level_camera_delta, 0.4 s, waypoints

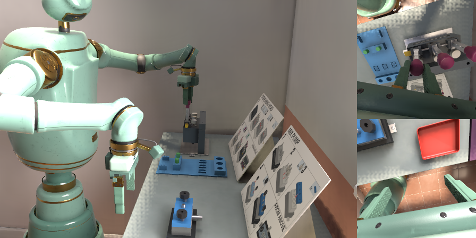R -125 450 824, 0 100 0, -8 0 -100, 110. L 49 387 1595, 0 100 0, 53 0 85, 26. Base. Camera 1404, 1 28 96, 100 -2 0

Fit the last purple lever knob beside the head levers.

R500500500 L500501499500534500511 B500500500
